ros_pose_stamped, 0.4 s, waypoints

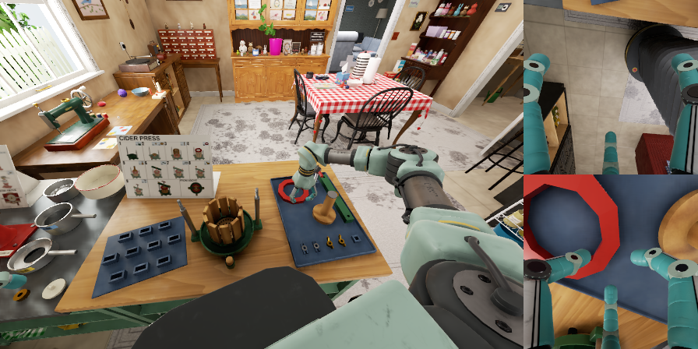R 513 -373 60, 0 0 -100, -98 20 0, 54, tips 0 -35 146, 30 18 146, -31 18 147. L 294 381 365, 0 0 -100, 36 -93 0, 142, tips 0 82 147, 71 -41 147, -71 -41 147. Base. Head -22 43. Camera 105 -21 674, 67 -27 -69, -37 -93 1
right_pose: {position: {x: 0.5129, y: -0.3735, z: 0.0603}, orientation: {x: -0.633, y: 0.774, z: 0.000, w: 0.002}}
right_gripper: {position: 0.0543}
right_thumb: {thumb_x: 0.0000, thumb_y: -0.0350, thumb_z: 0.1463}
right_index: {index_x: 0.0302, index_y: 0.0179, index_z: 0.1461}
right_middle: {middle_x: -0.0305, middle_y: 0.0179, middle_z: 0.1466}
left_pose: {position: {x: 0.2936, y: 0.3808, z: 0.3645}, orientation: {x: -0.984, y: -0.181, z: 0.001, w: 0.001}}
left_gripper: {position: 0.1421}
left_thumb: {thumb_x: 0.0000, thumb_y: 0.0820, thumb_z: 0.1466}
left_index: {index_x: 0.0711, index_y: -0.0410, index_z: 0.1465}
left_middle: {middle_x: -0.0711, middle_y: -0.0410, middle_z: 0.1465}
base: {forward: 0.0000, left: 0.0000, turn_left: 0.000}
head: {pan: -0.377, tilt: 0.753}

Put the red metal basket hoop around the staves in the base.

right_pose: {position: {x: 0.5140, y: -0.3720, z: 0.0223}, orientation: {x: -0.633, y: 0.774, z: 0.000, w: 0.002}}
right_thumb: {thumb_x: 0.0000, thumb_y: -0.0354, thumb_z: 0.1463}
right_index: {index_x: 0.0303, index_y: 0.0178, index_z: 0.1460}
right_middle: {middle_x: -0.0310, middle_y: 0.0177, middle_z: 0.1467}
left_pose: {position: {x: 0.2936, y: 0.3808, z: 0.3645}, orientation: {x: -0.984, y: -0.181, z: 0.000, w: 0.002}}
base: {forward: 0.0002, left: 0.0001, turn_left: 0.000}
